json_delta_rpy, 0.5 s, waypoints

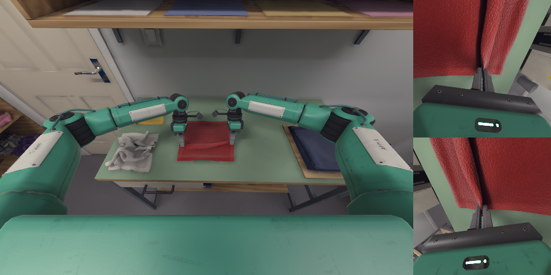R 546 -128 852, -42 0 -91, 91 -1 -42, 5. L 533 122 851, -42 0 -91, -91 1 42, 4. Base. Head 0 52. Camera 132 0 1422, 61 0 -79, 0 -100 0

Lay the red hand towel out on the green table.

{"right": {"position": {"x": 1.6, "y": 1.0, "z": -1.7}, "rotation": {"roll": 0.0, "pitch": -3.0, "yaw": 0.0}, "grip": 0.13}, "left": {"position": {"x": 0.3, "y": -1.1, "z": -1.5}, "rotation": {"roll": 0.0, "pitch": -3.0, "yaw": 0.0}, "grip": 0.13}, "base": {"forward": 0.1, "left": 0.2, "turn_left": 0.0}}
